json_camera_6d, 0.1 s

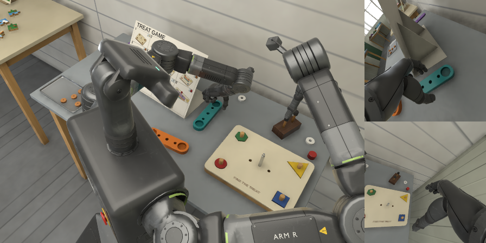R 318 -41 766, -1 65 76, 85 -39 35, 96, tips 15 -12 123, 21 106 124, 4 106 125, -13 107 122, -28 104 102. L 146 -80 1285, -1 65 76, 79 47 -39, 67, tips 15 -6 125, 24 -87 126, 6 -88 126, -10 -40 66, -21 -39 60. Base. Camera 1010, 1 -65 -76
{"right": {"position": [0.318, -0.041, 0.766], "rotation": [-0.525, -0.651, 0.548, 0.851, -0.393, 0.347], "gripper": 0.096, "thumb": [0.015, -0.012, 0.123], "index": [0.021, 0.106, 0.124], "middle": [0.004, 0.106, 0.125], "ring": [-0.013, 0.107, 0.122], "little": [-0.028, 0.104, 0.102]}, "left": {"position": [0.146, -0.080, 1.285], "rotation": [0.609, -0.598, 0.521, 0.793, 0.468, -0.391], "gripper": 0.067, "thumb": [0.015, -0.006, 0.125], "index": [0.024, -0.087, 0.126], "middle": [0.006, -0.088, 0.126], "ring": [-0.010, -0.040, 0.066], "little": [-0.021, -0.039, 0.060]}, "base": [0.000, 0.000, 0.000]}

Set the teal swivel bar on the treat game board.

{"right": {"position": [0.318, -0.042, 0.766], "rotation": [-0.525, -0.651, 0.548, 0.851, -0.394, 0.347], "gripper": 0.096, "thumb": [0.015, -0.012, 0.123], "index": [0.021, 0.106, 0.124], "middle": [0.004, 0.106, 0.125], "ring": [-0.013, 0.107, 0.122], "little": [-0.028, 0.104, 0.102]}, "left": {"position": [0.146, -0.083, 1.289], "rotation": [0.567, -0.621, 0.542, 0.824, 0.436, -0.363], "gripper": 0.067, "thumb": [0.015, -0.006, 0.125], "index": [0.024, -0.087, 0.126], "middle": [0.007, -0.088, 0.126], "ring": [-0.010, -0.040, 0.066], "little": [-0.021, -0.039, 0.060]}, "base": [0.000, 0.000, 0.000]}
